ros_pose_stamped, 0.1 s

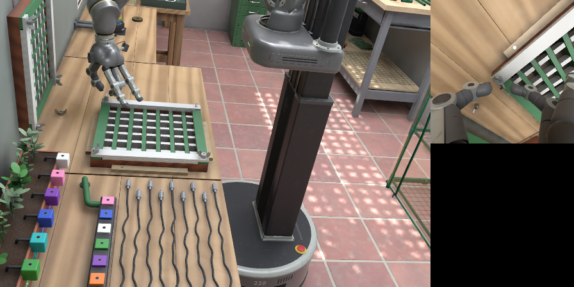R 609 43 857, -5 5 -100, -72 69 7, 33, tips 0 -31 157, 30 125 157, 0 25 160, -30 122 160. Base. Camera 484 1468 1600, -16 -83 -54, -99 10 13
pose: {position: {x: 0.6087, y: 0.0428, z: 0.8568}, orientation: {x: 0.391, y: -0.919, z: -0.034, w: 0.012}}
gripper: {position: 0.0332}
thumb: {thumb_x: 0.0000, thumb_y: -0.0312, thumb_z: 0.1567}
index: {index_x: 0.0303, index_y: 0.1246, index_z: 0.1571}
middle: {middle_x: 0.0000, middle_y: 0.0253, middle_z: 0.1601}
ring: {ring_x: -0.0303, ring_y: 0.1218, ring_z: 0.1596}
base: {forward: 0.0000, left: 0.0000, turn_left: 0.000}

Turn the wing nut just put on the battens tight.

pose: {position: {x: 0.6084, y: 0.0419, z: 0.8496}, orientation: {x: 0.391, y: -0.920, z: -0.033, w: 0.012}}
gripper: {position: 0.0256}
thumb: {thumb_x: 0.0000, thumb_y: -0.0262, thumb_z: 0.1577}
index: {index_x: 0.0303, index_y: 0.1248, index_z: 0.1573}
middle: {middle_x: 0.0000, middle_y: 0.0203, middle_z: 0.1601}
ring: {ring_x: -0.0303, ring_y: 0.1255, ring_z: 0.1561}
base: {forward: -0.0001, left: 0.0000, turn_left: 0.000}
